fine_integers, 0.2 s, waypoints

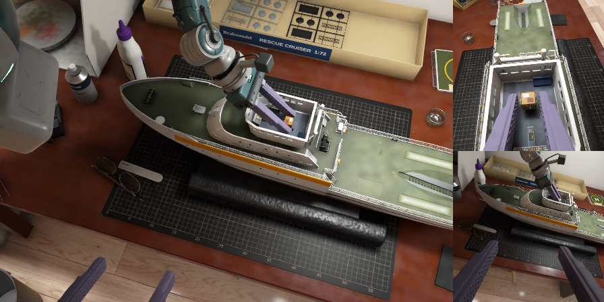R 385 -106 370, -12 80 -58, 96 24 13, 80. L 443 292 187, 71 10 -69, 15 -99 0, 27. Camera 539 -144 889, -22 41 -89, 90 44 -1
38453,-10633,37014,-13769,-18899,-8527,8000,44268,29165,18720,-28347,-2102,-12049,2710

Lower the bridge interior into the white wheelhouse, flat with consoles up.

38455,-10634,37017,-13769,-18900,-8527,8000,43715,29110,19895,-28363,-2125,-12039,2710
